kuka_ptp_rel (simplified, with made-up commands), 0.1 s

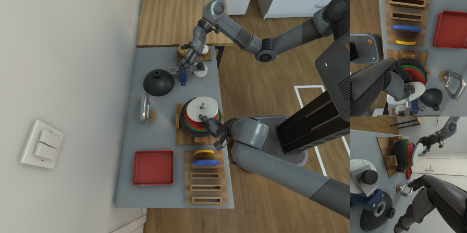R joints 29 13 24 91 -130 87 71, 656 -233 168, 74 -2 -67, 3 100 0, 96, tips 17 -13 122, 29 106 123, 6 107 125, -18 107 121. L joints 100 71 -114 101 -51 29 -26, 607 79 160, 58 -76 -30, 25 -19 95, 4, tips 17 -34 123, 24 -53 125, 6 -55 125, -13 -57 121. Torso joints 570. Camera 707 339 774, 1 -42 -91, -100 6 -4

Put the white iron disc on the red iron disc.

L: PTP_REL {A1 2.26, A2 -2.56, A3 -1.18, A4 -2.01, A5 -0.74, A6 4.26, A7 2.33}
L: GRIP(0.0)
L: SET_index({index_x -0.8, index_y 1.2, index_z -0.5})
